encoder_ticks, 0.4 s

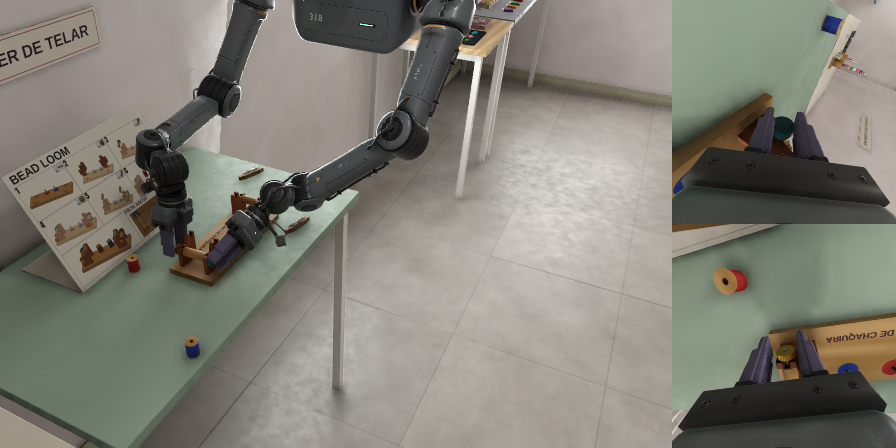R joints 20 12 -7 71 -66 -76 -21, 517 -242 59, 10 -1 -99, -99 0 -10, 36. L joints 39 1 -108 60 35 -41 -13, 515 -121 57, 83 -30 -47, 49 0 87, 29. Torso joints 701. Base. Camera 1431 608 952, -75 -34 -57, -43 90 1
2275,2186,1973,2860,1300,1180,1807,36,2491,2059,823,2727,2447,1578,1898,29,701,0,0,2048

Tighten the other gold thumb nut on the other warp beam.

2147,2406,1694,3094,1765,1424,1725,20,2491,2059,823,2727,2447,1578,1897,19,701,0,0,2048
